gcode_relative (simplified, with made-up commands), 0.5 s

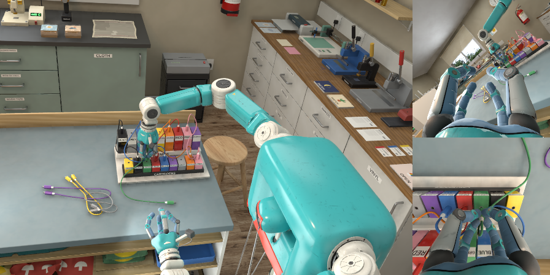R 408 -569 103, 1 0 -100, 72 -70 0, 6, tips 0 -9 122, 9 0 123, 0 10 123, -10 0 122. L 418 -153 184, 7 -96 25, -100 -7 1, 30, tips 0 22 123, 22 0 123, 0 -22 123, -22 0 123. Base. Camera 601 750 1123, -26 -79 -56, -97 23 12

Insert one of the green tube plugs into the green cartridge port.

T1 G91 G1 X-1.5 Y-1.8 Z-11.7 A0.0 B0.8 C0.0 S0.0
T1 M100 (thumb) 0.0 1.4 -1.9
T1 M100 (index) -1.5 0.0 -3.0
T1 M100 (middle) 0.0 -1.5 -3.5
T1 M100 (ring) 1.5 0.0 -3.0
T2 G91 G1 X0.0 Y0.0 Z0.0 A0.0 B0.0 C0.0 S30.2
